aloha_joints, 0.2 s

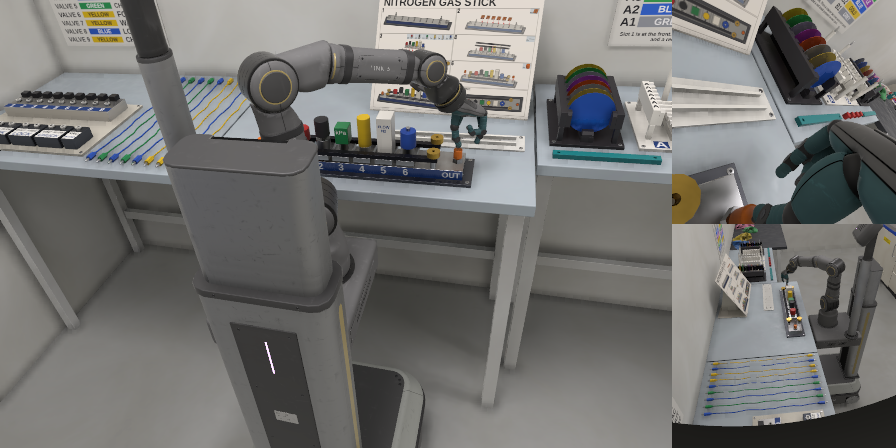R joints 75 -16 26 120 -1 38 13, 322 -278 928, 0 0 -100, 50 -87 0, 18, tips 13 18 104, 13 60 106, 5 37 62. Torso joints 387. Base. Camera -700 -324 1509, 74 27 -62, 27 -96 -9
[1.306, -0.280, 0.458, 2.101, -0.016, 0.662, 0.232, 0.22, 0.013, 0.018, 0.104, 0.013, 0.060, 0.106, 0.005, 0.037, 0.062, 0.387, 0.000, 0.000, 0.000]

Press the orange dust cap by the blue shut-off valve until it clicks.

[1.308, -0.274, 0.459, 2.113, -0.021, 0.644, 0.235, 0.23, 0.012, 0.019, 0.104, 0.013, 0.060, 0.105, 0.005, 0.037, 0.062, 0.387, 0.000, 0.000, 0.000]
